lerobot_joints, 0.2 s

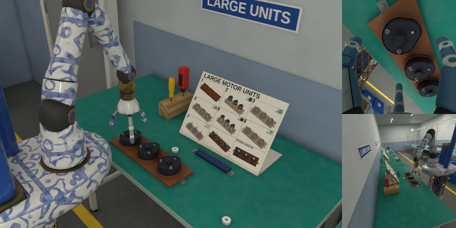R joints -30 27 -17 131 19 25 58, 386 90 100, -1 0 -100, 50 -87 -1, 142, tips 0 -82 146, 70 41 147, -70 41 147. Torso joints 588. Base. Camera -292 -869 871, 59 62 -51, 73 -69 1
{"j1.pos": -30.2, "j2.pos": 26.9, "j3.pos": -16.9, "j4.pos": 131.0, "j5.pos": 19.3, "j6.pos": 24.7, "j7.pos": 57.6, "grip.pos": 100, "thumb_x.pos": 0.0, "thumb_y.pos": -82.0, "thumb_z.pos": 146.3, "index_x.pos": 70.4, "index_y.pos": 41.0, "index_z.pos": 146.6, "middle_x.pos": -70.4, "middle_y.pos": 40.9, "middle_z.pos": 147.1, "t1.pos": 587.8, "forward.pos": 0.0, "left.pos": 0.0, "turn_left.pos": 0.0}

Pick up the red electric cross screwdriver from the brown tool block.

{"j1.pos": -30.2, "j2.pos": 26.7, "j3.pos": -17.6, "j4.pos": 129.8, "j5.pos": 18.9, "j6.pos": 26.1, "j7.pos": 58.0, "grip.pos": 100, "thumb_x.pos": 0.0, "thumb_y.pos": -76.0, "thumb_z.pos": 146.3, "index_x.pos": 68.4, "index_y.pos": 39.0, "index_z.pos": 146.6, "middle_x.pos": -68.4, "middle_y.pos": 39.9, "middle_z.pos": 146.1, "t1.pos": 587.8, "forward.pos": -0.1, "left.pos": -0.1, "turn_left.pos": 0.0}
